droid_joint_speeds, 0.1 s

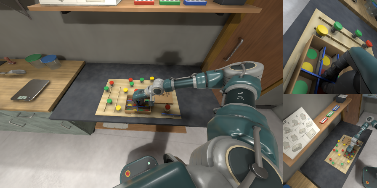R joints 86 62 -117 113 80 -22 -5, 467 -135 37, 3 7 -100, 56 82 7, 0, tips 15 36 124, 25 49 125, 7 53 125, -10 43 56, -22 42 51. Torso joints 715. Base. Head -21 52. Camera 123 -31 609, 57 -22 -79, -36 -93 0

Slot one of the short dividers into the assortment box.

[0.05, 0.03, 0.03, 0.05, 0.03, -0.07, 0.00, 0.97, -0.002, -0.010, 0.002, -0.001, 0.009, 0.000, -0.001, 0.016, -0.001, 0.000, 0.000, 0.000, 0.000, 0.000, 0.000, 0.000, 0.000, 0.000, 0.00, 0.00, 0.00]
